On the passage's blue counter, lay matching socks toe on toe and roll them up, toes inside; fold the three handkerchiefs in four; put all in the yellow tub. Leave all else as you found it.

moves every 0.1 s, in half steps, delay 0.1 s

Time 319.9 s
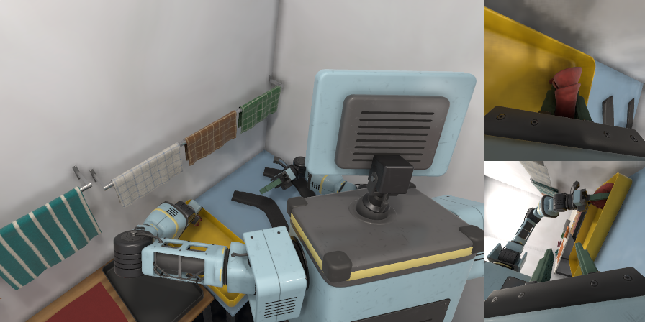C544 R526731447421500438467584542041e618718424 L453766439505583556561453564023e434677347

L491510492
L489510491
L489510491
L488510489
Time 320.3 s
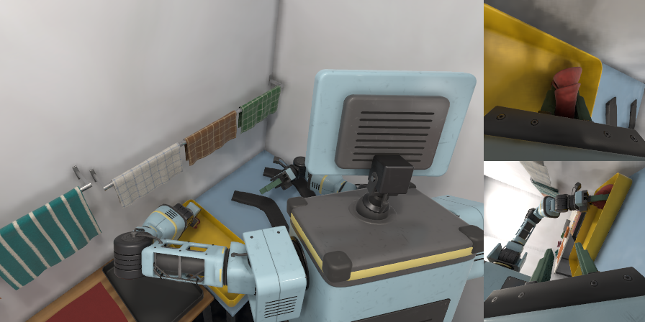C544 R526731447421500438467584542041e618718424 L451768438505583556561453564023e434677346

L488508489
L491504492
hold
L500500500
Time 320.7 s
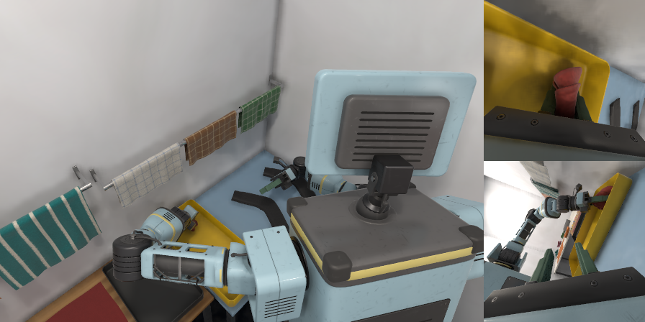C544 R526731447421500438467584542041e618718424 L449769436505583556561453564023e434677345

hold
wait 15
L501502502503498497500
L503502503506498494500
L503502503508500493500
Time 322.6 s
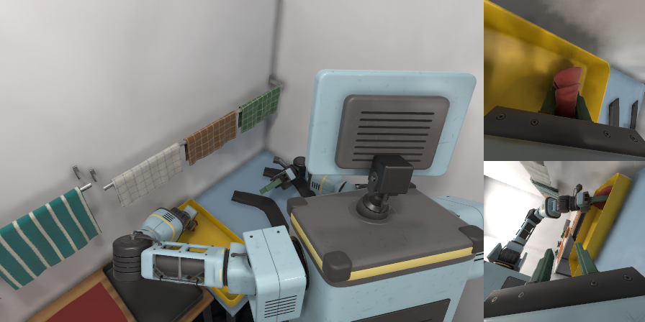C544 R526731447421500438467584542041e618718424 L449770436506582557560451564023e434677345

L503502503508500493505
L503502501504500494500
L503500501
hold
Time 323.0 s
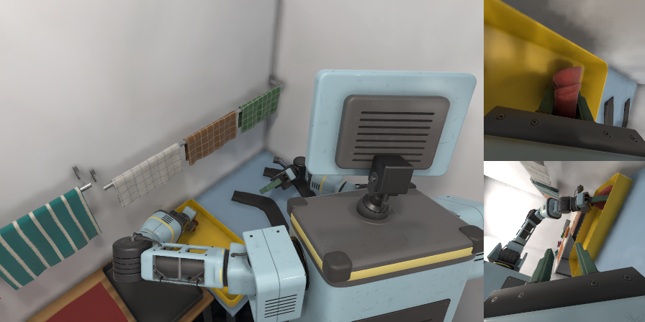C544 R526731447421500438467584542041e618718424 L449770436509579561558446561028e434678344

L500502500500500500505
L503502501
L500504500500500500505
L500502500
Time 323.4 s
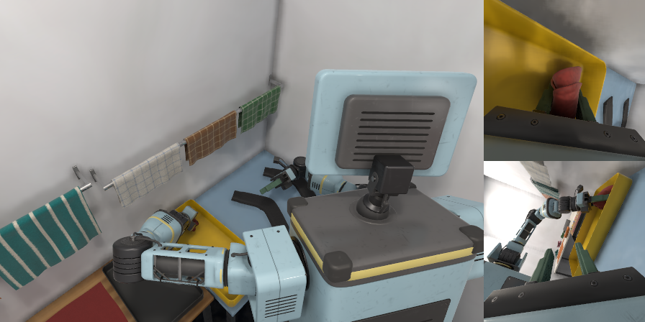C544 R526731447421500438467584542041e618718424 L450769437510578561557445561037e434678344

L499504498498500501506
L499502498e501492508
L499504498498500501505e500494506
L499500498
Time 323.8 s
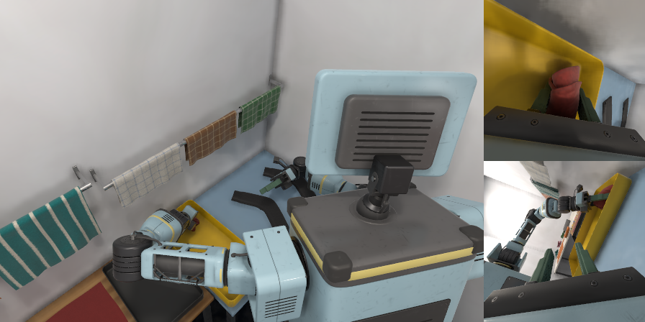C544 R526731447421500438467584542041e618718424 L450768437510579561558445561047e434677344

L499500496
L498496494
L497492491500500500503
L497486491
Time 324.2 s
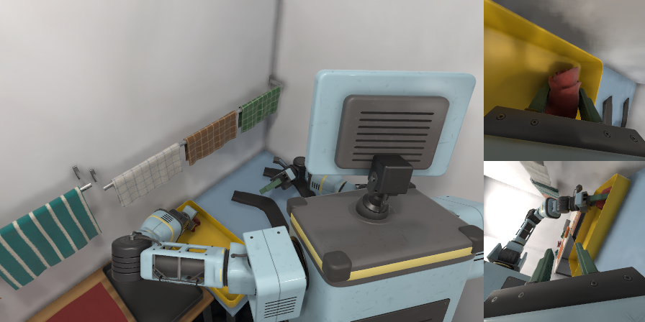C544 R525731447421500438467584542041e618718424 L450768436509579561558446561050e433677344

L496486489
L499484490
L501482489
L503478490
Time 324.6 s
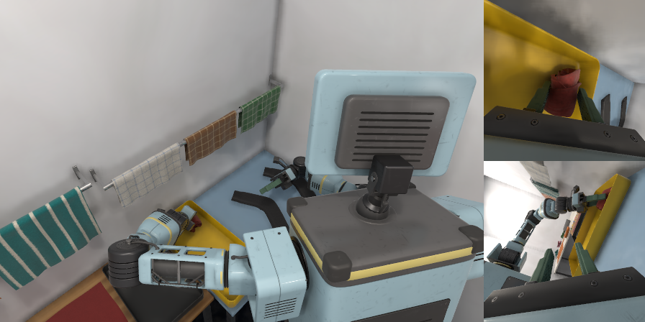C544 R526731448421500438467584542041e618718424 L449765434509579561558446561050e433676340

L503478490
L502478489495500504500
L505476490492500507500
L506472487489500510500
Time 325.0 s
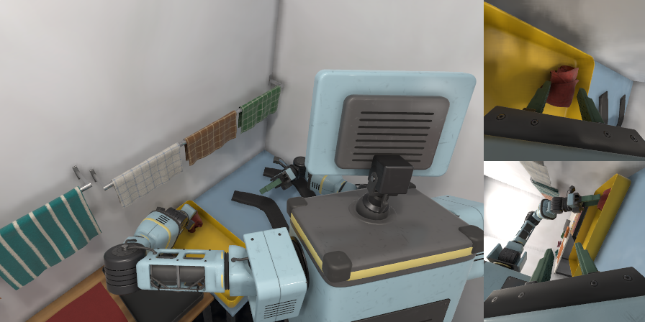C544 R526731447421500438467584542041e618718424 L450760432508580559559448562050e433674336

L508470485489500510500
L510464486489500510500
L509462484489500510500
L511460483489500510500
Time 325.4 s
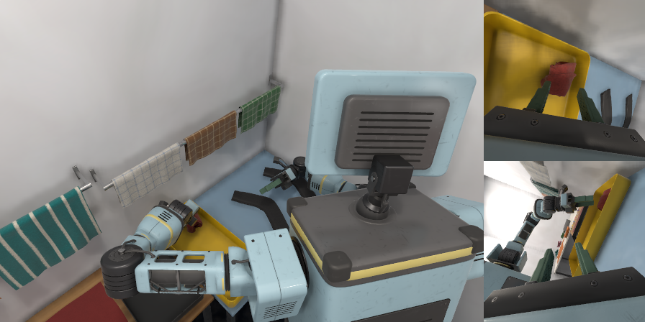C544 R526731447421500438467584542041e618718424 L452753429502585552562458566050e433673333

L511462483489500510500
L507476489
hold
hold
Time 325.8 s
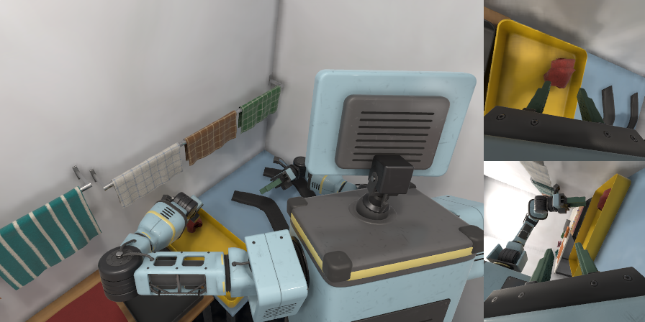C544 R526731447421500438467584542041e618718424 L453746426497588547564466569050e432671331

hold
hold
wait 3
Re494502496
Re490506489
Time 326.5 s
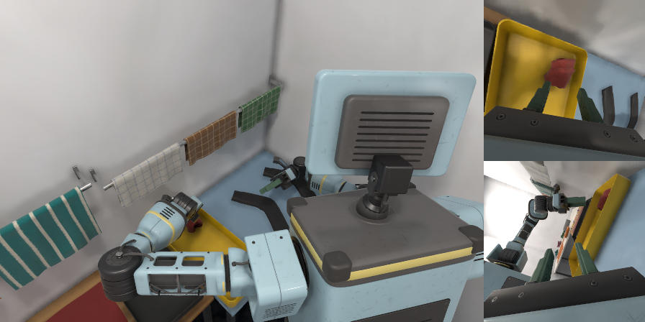C544 R526731448421500438467584542041e618718424 L453746426497588547564466569050e432672331

Re485510486
Re485510486 L500500500
R500500500e485510486
Re489506491
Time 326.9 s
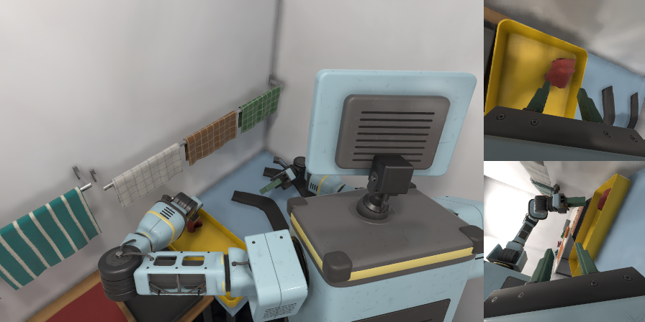C544 R526731447421500438467584542041e615719421 L453746426497588547564466569050e432671332

hold
hold
R505506503511496494500 L512500511499506504500
R513512506520490489500 L524500519498512507500
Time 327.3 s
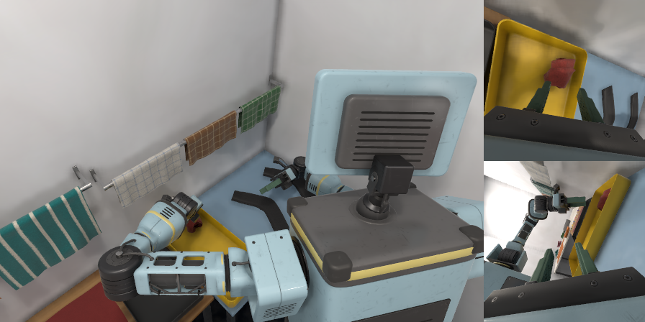C544 R526732447422501438467584542041e614720420 L454746426497588547564466569050e432671332

R516514509523488488500 L529500524497514505500
R518516509525488487500 L527500523497514505500
R517516507525488487500 L526500521497514505500
R517516507526488489500 L526498521498514507500e504492537
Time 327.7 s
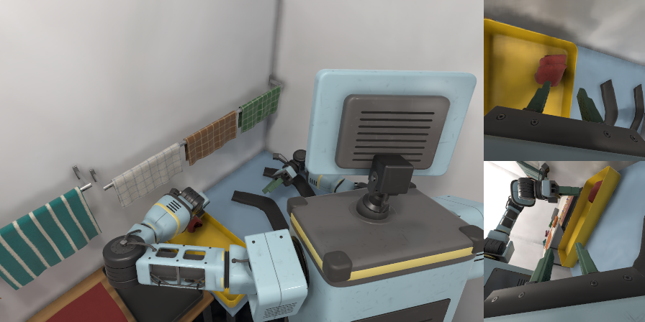C544 R529735449428519433470579554041e614715424 L459746431498589546573470562050e433671338

R516516509524488490500 L527498523498514507500e504490537
R517514511523488488500 L527498525499514504500e506494536
R516518509523488488500 L528502520497514505500e506496536
R516514509526488489500 L528500520497514505500
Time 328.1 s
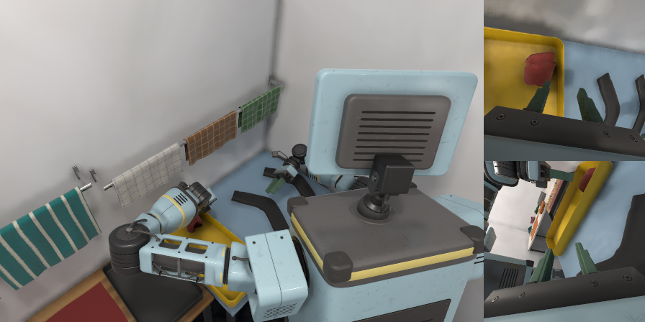C544 R532738451436537432472570565041e614710427 L465746436499589545580474554050e434670346

R518518509525488487500 L526502521498514507500
R517510511525488487500 L527498525500512506500
R516514509523488488500 L527498523499514504500
R518516511523488488503 L527500523497514505500
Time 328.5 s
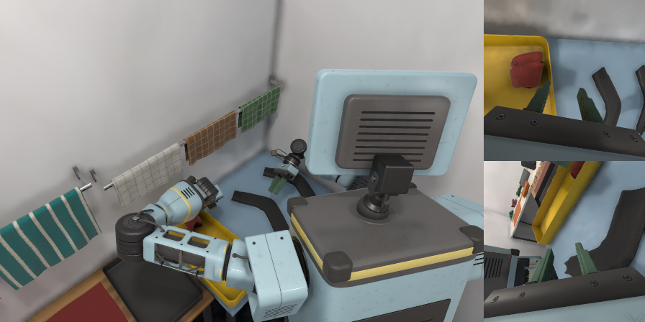C544 R535741453445553435471561574041e614707429 L470746440499590544585478548050e435669354

R518514511523488488500 L527498523497514505500
R517514511523488488500 L529500522498514507500
R517514511523488488500 L528500520498514507500
R517512513526488489500 L526500521497514505497
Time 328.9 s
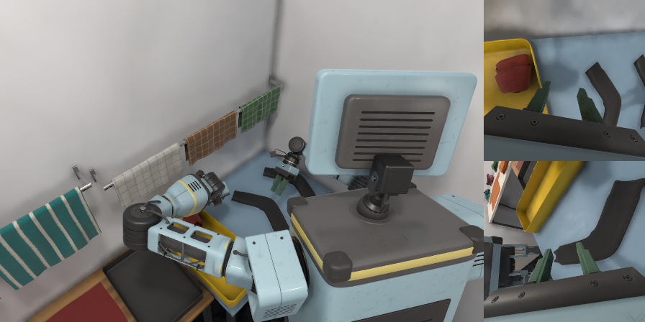C544 R539744455456568441469550581044e615705430 L476746445499591543591482539050e437668361

R517514513526488489500 L527498523499512504500e513490533
R517514513523488488500 L527498523499512504500
R519514513523488488500 L527498523498514507500
R517510513523488488500 L527500523498514507500
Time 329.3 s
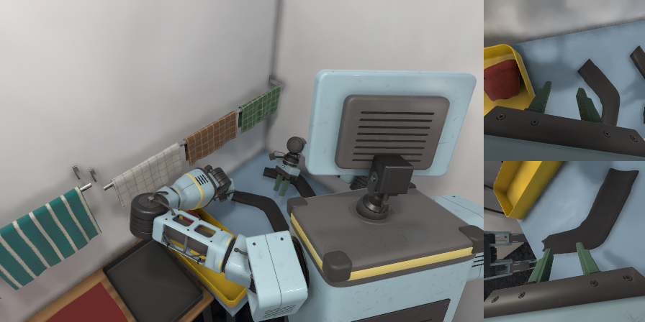C544 R543747458469583453465536586044e617704432 L483746450500591541595487529047e441667369

R517512513523488488500 L529500522497514505500
R517512513524488490500 L526500521497514505500
R517512513526488489500 L526500521497514505500
R517512513525488487500 L529500522499514504500
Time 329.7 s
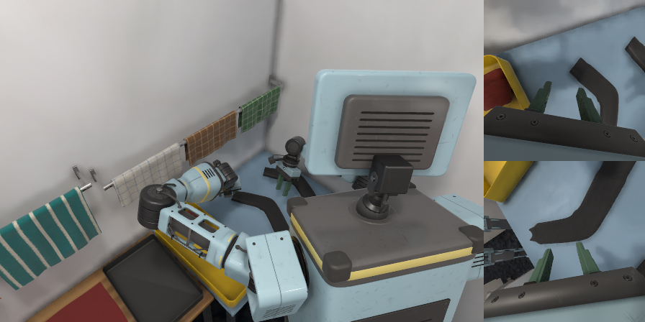C544 R547750461480592467460523589044e619703433 L489746455500592540598492518047e444666376

R515510514523488488500 L527500523500514506500
R518510515523488488500 L526500521498512507500
R518510515523488488500 L527498523497512505500e526492533
R518510515523488488503 L529498522497514505500
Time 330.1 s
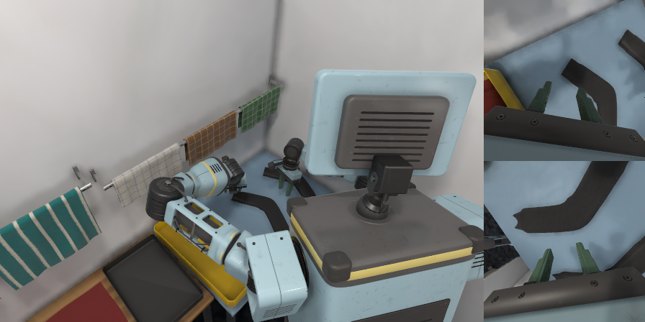C544 R551752464491598483454511588044e621702434 L494746460500592538600496509047e449666382

R515510514524488490500 L527498523500514506500
R515510512524490490500 L524502519497512505500
R510506509515494493500 L515500514499508503500
hold
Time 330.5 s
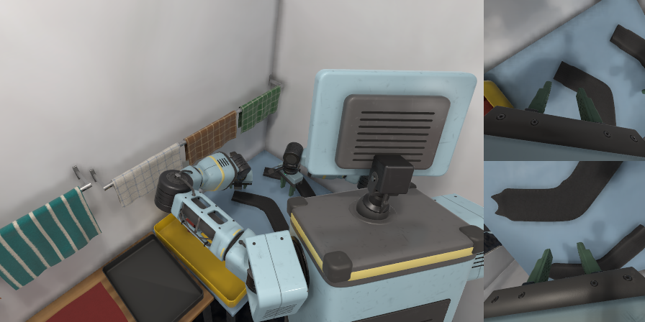C544 R554754467500600499447500585047e623702434 L500746464500593537600500499047e454665389

R500500500
hold
hold
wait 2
Re496514493
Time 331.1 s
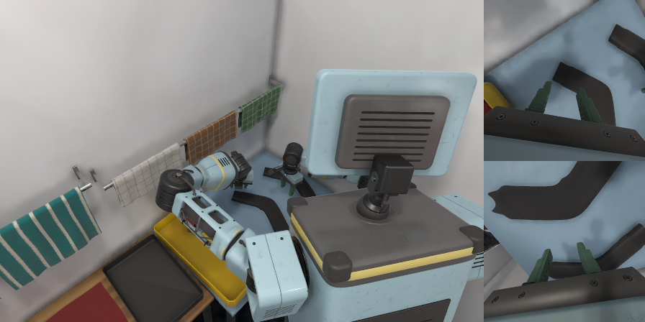C544 R554754467500600500447500585047e624701434 L500746464500593537600500499047e454665389

Re490530484
R497500499e487534481
Re485532480
Re485530480
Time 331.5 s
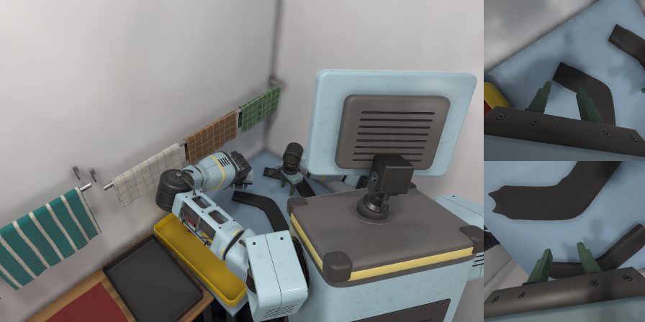C544 R554754467500600500447500585047e622706432 L500746464500593537600500499047e454665389

hold
hold
hold
hold
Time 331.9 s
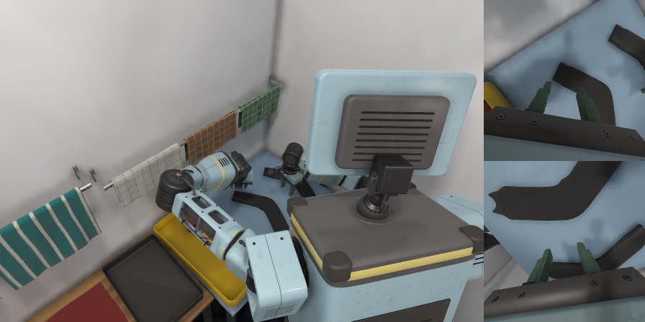C544 R554754467500600500447500585047e620710429 L500745464500593537600500499047e454665389

hold
B500500491
B500500473
B500500455
B500500445
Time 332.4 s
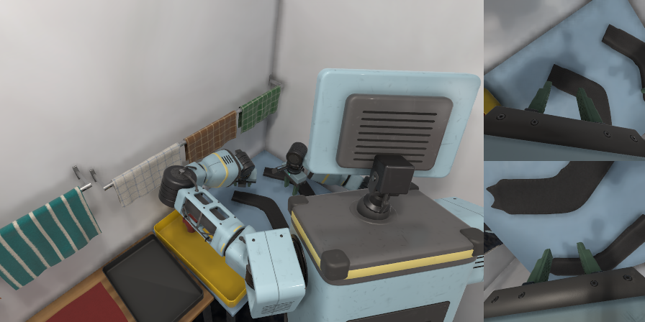C544 R561754468500600500452500588047e623710428 L507746468502593537600500494047e456665393

B500500445
B500500453
B500500469
hold
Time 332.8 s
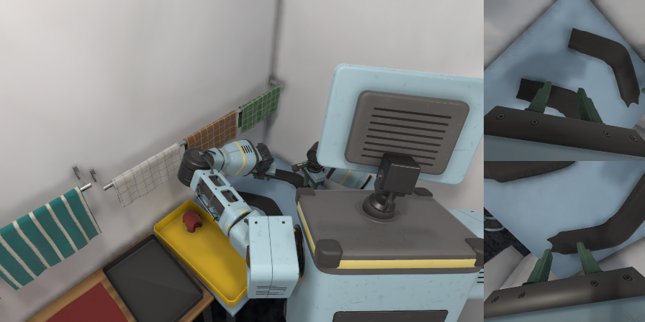C544 R581754469500600500465500594047e637710420 L528746478508593536598500479047e467665412

hold
hold
hold
hold
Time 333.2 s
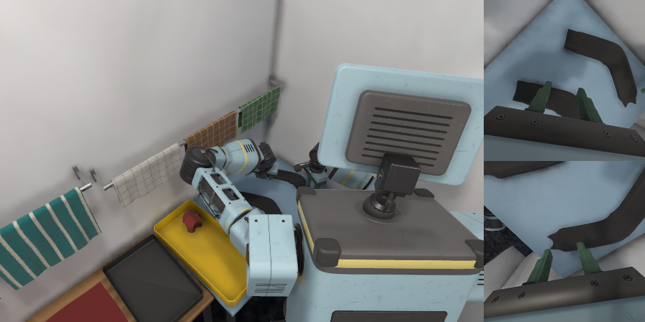C544 R582754469500600500466500594047e639710419 L529746478508593537598500478047e468665414

R501508502 L513512533
R501514502 L524524566
R503520503 L530530576
R504518505 L529526573500500500497
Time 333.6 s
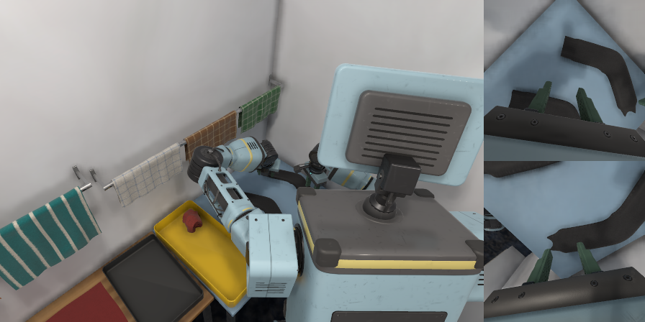C544 R582756470500600500466501594047e638710418 L532749487508593536598500478047e474668418

R501518504 L527526567500500500497e565526529
R501516502 L523526562e563526525
R503518501 L521526554502502499500e558528521
R503520503 L518528547
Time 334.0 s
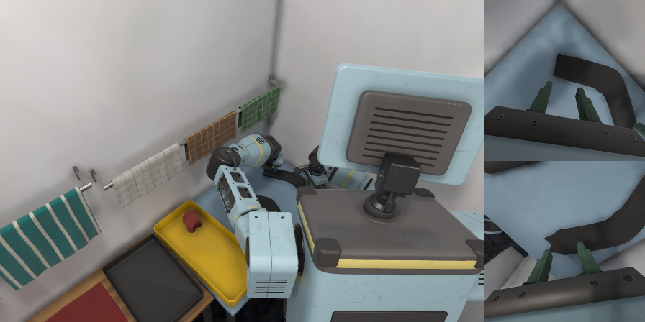C544 R582760470500600500466500594047e638711418 L537755501508593536598500478044e487674424

R501516504 L513524538
R501518502 L510526528
R503518501 L507526521
R503516503 L506524517
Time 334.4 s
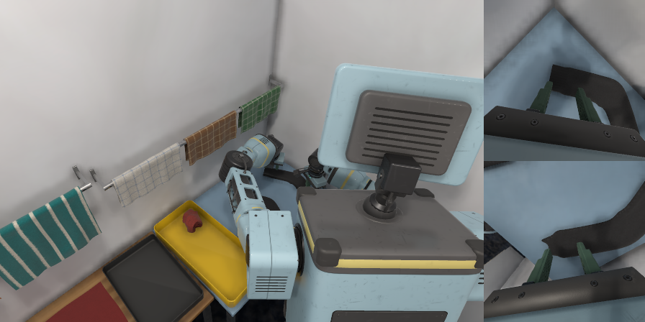C544 R583763471500600500466501594047e638712417 L540760508509593536597500477044e497681427

R501516504 L505524515
R501518504 L506526513
R501518504 L504526511
R501518504 L503524508
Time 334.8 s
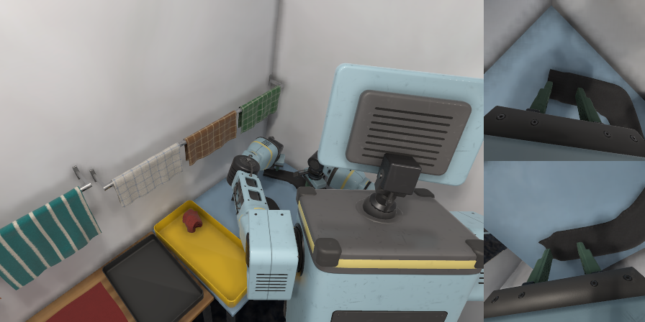C544 R583767472500600500466501594047e637713417 L541766511509593536597500477044e504686427

R501518502 L502522506
R501516502 L503522503
R503510501 L501514502
hold
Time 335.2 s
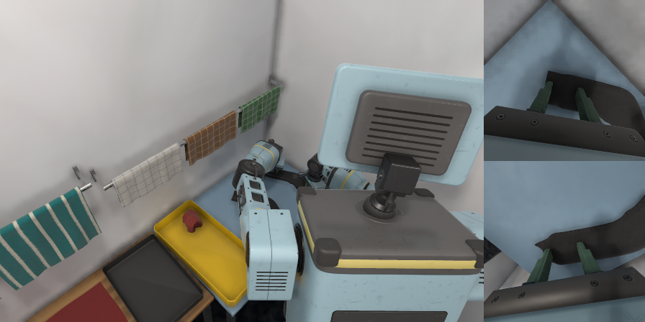C544 R584771472500600500466501594047e636714416 L541770512508593536597500477044e508690427

R500500500
hold
L500502500
R500504500 L500504500
R500508500 L500508500
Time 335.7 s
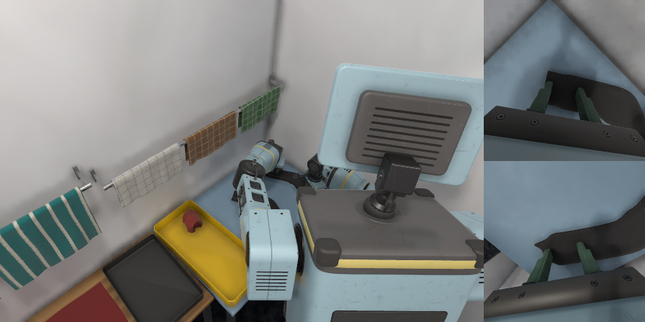C544 R584771472500600500466500594047e636714416 L541771512508593536597500477044e509691427

R500510500 L500510500
R500508500 L500510500
R500508500 L501508502
R500510500501500502497 L500508500
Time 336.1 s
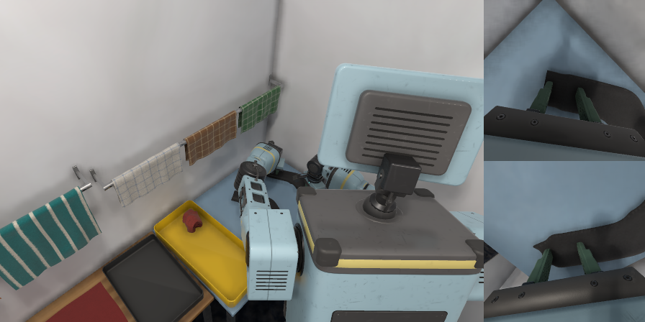C544 R584773472500600500466501594047e635714416 L541773512508593536597500477044e510692426

L500506500
R502506499500500500500
hold
hold
hold
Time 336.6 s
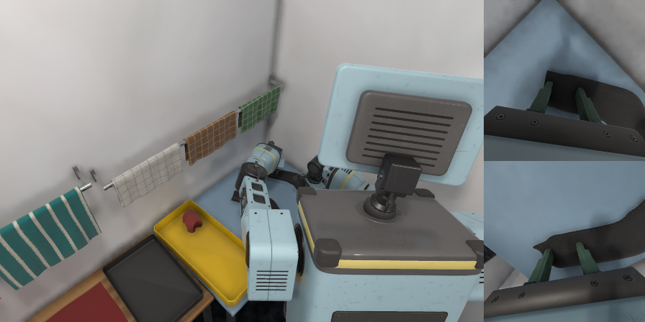C544 R584773472500600501466499594044e636715415 L541773512508593537597500477044e511693426

hold
R501504502497500499496 L504504499500500500496
R498504507 L508504497
R499504509499500498496 L509504497500500500496
R499504509500500500500 L511504496
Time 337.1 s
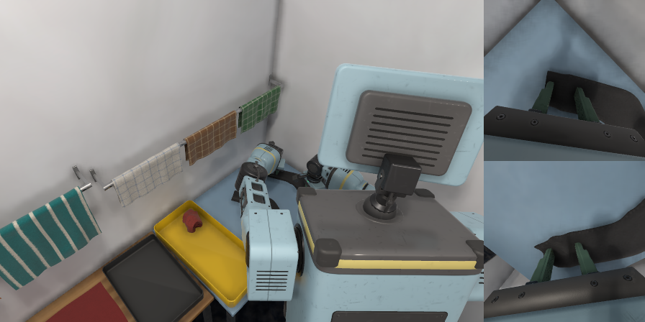C544 R583773473500600500466500594040e635714416 L542773512508593537597500478040e511693426

R499504509500500500496 L509504497498500501496
R497504510 L510504499
R499504509500500500496 L508504499500500500496
R498504507 L508504497
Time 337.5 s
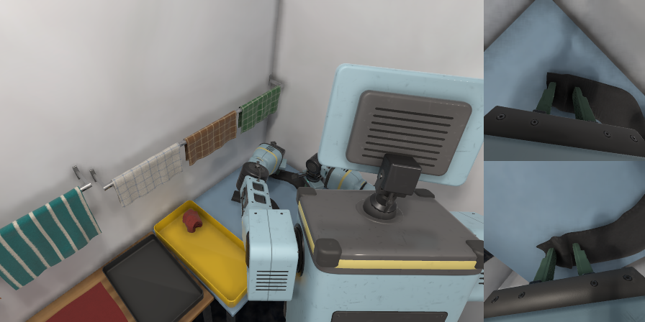C544 R583773475500600500466500594028e633713416 L544773512508593536597500478029e512693426

R498504507500500500496 L506504498500500500496
R498504507 L506504498
R499504504500500500496 L506504498498500501496
R499504504
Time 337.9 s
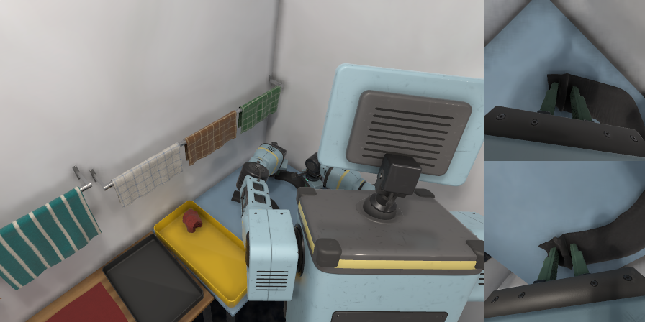C544 R582773476500600500466500594020e631712417 L545773511508593537597501478021e512693426

R499504504499500498496 L504504499499500498496
hold
R501504502500500500496 L500504500500500500496
hold
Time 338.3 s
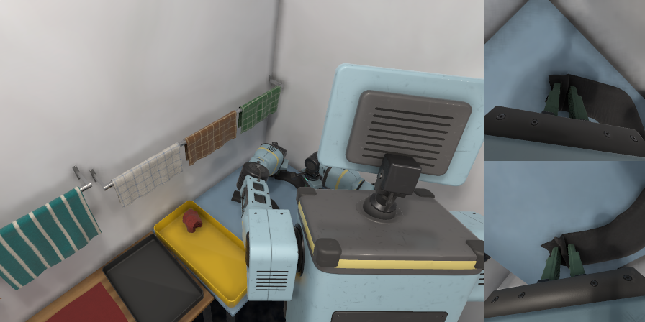C544 R582773477500600500466500594016e630711417 L546773511508593537597500478017e512693426

R503504501500500500497 L500504500498500501496
hold
R500504500500500500497 L500504500500500500497
hold
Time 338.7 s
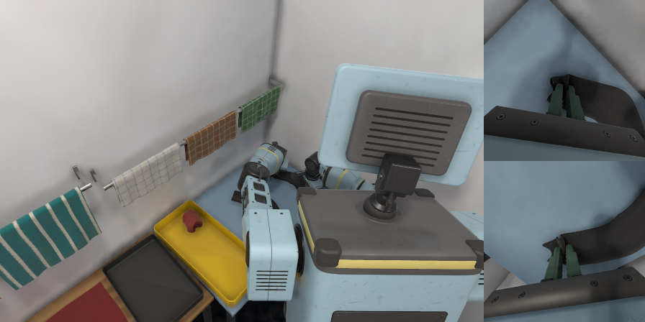C544 R582773477500600501466499594004e630711417 L546773511508593536597500478004e513693426

hold
hold
R502504499498500501497 L500504500500500500497
hold
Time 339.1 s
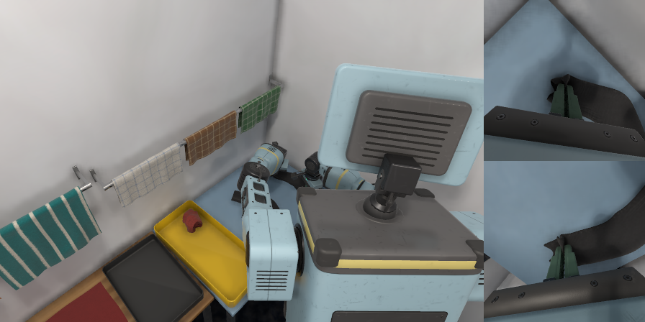C544 R582773477500600501466499594003e630711417 L546773511508593537597500478003e513693426

L499504498
R500504500499502498505 L499504498500500500505
hold
R502504499500500500500
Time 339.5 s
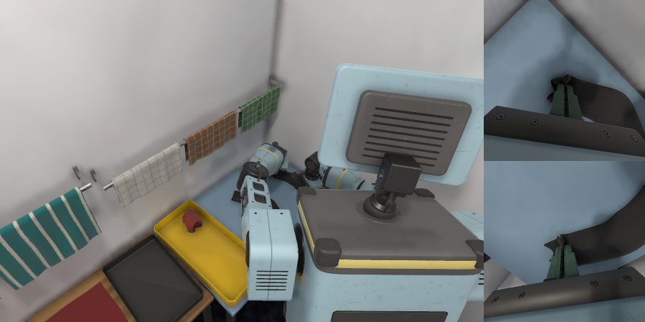C544 R582773477500600500466500594004e630711417 L546773511508593537597500478003e512693426

hold
L500504500498500501500
hold
hold
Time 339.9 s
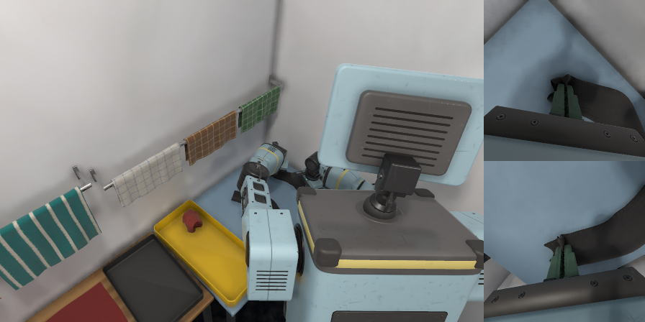C544 R582773477500600500466500594004e630711417 L546773511508593537597500478003e513693426

R500478500 L499478498
R499452498 L497454497e467458509
R497438497 L492438496
R496444493 L493444492
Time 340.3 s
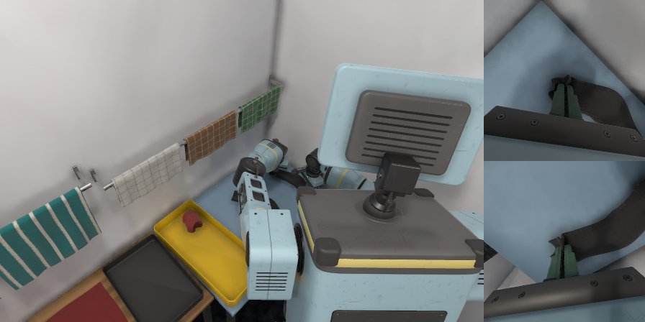C544 R582767477500600500466500594004e632711418 L546767511508593537597500478003e509689427

R494448494e508480512 L493448492
R491452492 L491452492
R490458491 L489458491
R487466487 L490466489
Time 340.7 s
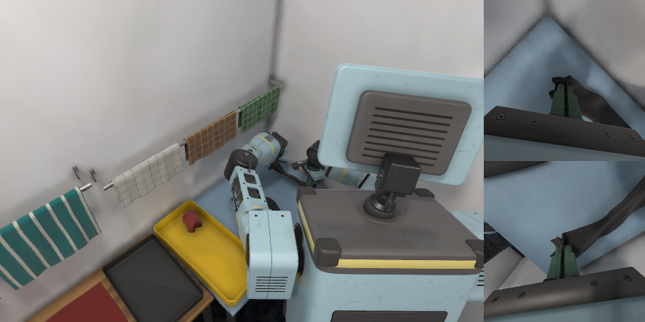C544 R580756475500600500466499594004e634707420 L544756509508593537597500478003e502680428

R487472487 L487472487
R487478487 L485478486
R483486482 L483484482
R479490475 L480490477
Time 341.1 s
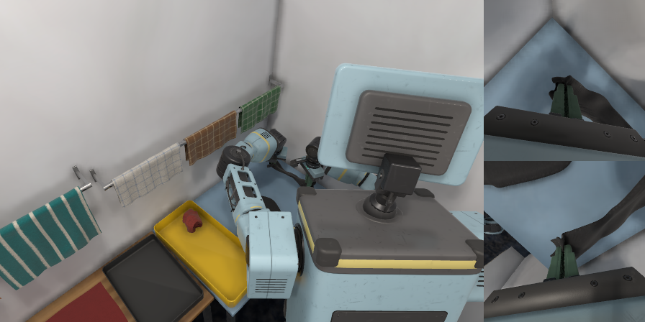C544 R578750472500600500466500594004e634706420 L541750507508593537597500478003e495675427

R472492467 L472494467e458478487
R466492461 L466492461
R462494456499500498500 L462492456
R461496452 L459496453
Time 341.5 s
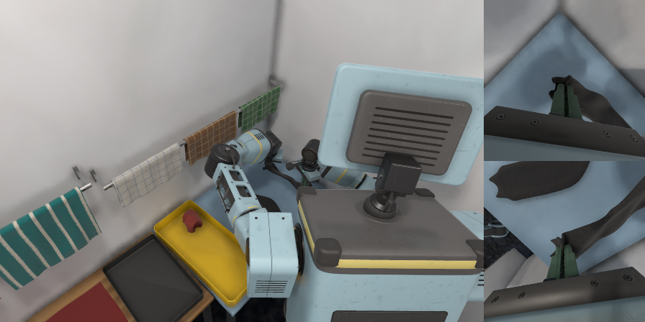C544 R571748465500600500466500594004e632708419 L535748499508593537597500478003e486671424

R461496452e486508496 L459496453
R461496454e492496503 L461496454
R465496459e490494501 L464498457
R468498467e490492501 L467498465
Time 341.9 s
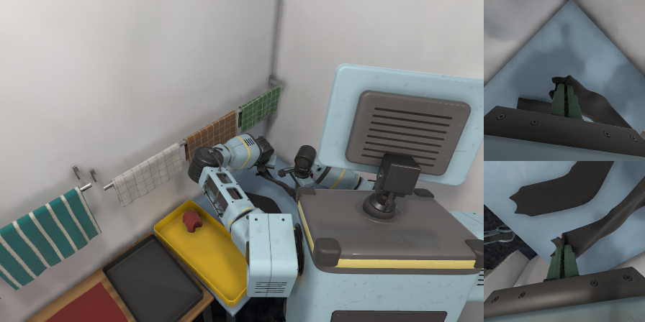C544 R563747455500600500466500594004e628709418 L526747489508593537597500478003e474668418

R473506471e492492503 L471504472
R477508476e492496501 L475510477
R478514480 L478516480
R480524479 L480524479
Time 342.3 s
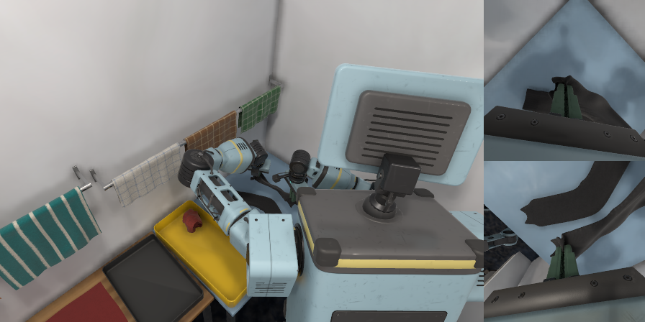C544 R557748449500600500466500594004e626707418 L521748483508593537597500478003e467667413

R481530481 L481528481
R482532483 L482530483e491508492
R484532484 L482534485
R484532484 L484534484
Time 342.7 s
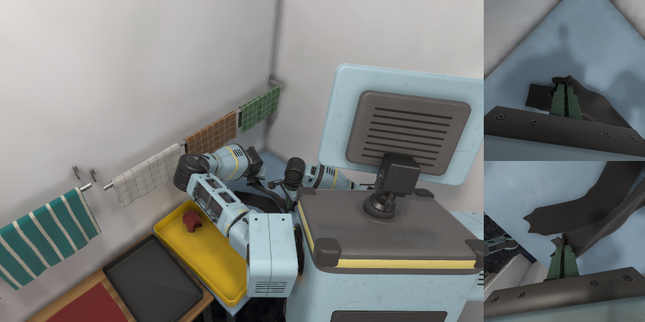C544 R553755445500600500466501594004e623710416 L516754480508593537597500477003e463669410

R484532484 L484534484
R484530484 L485528486
R485526486 L485526486
R487524487 L485524486
